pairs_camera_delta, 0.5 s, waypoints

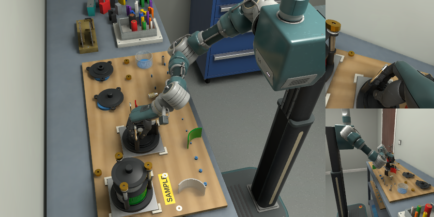R -87 95 1273, -12 76 64, -98 -21 5, 7, tips 14 36 124, 24 58 125, 6 58 125, -10 42 56, -22 41 51. Base. Camera 1088, 0 -68 -73

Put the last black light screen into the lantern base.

position x=+0 y=-8 z=-9 grip=+5 thumb thumb_x=+0 thumb_y=-2 thumb_z=+0 index index_x=+0 index_y=+2 index_z=+0 middle middle_x=+0 middle_y=+2 middle_z=+0 ring ring_x=+0 ring_y=-3 ring_z=+7 little little_x=+1 little_y=-3 little_z=+7
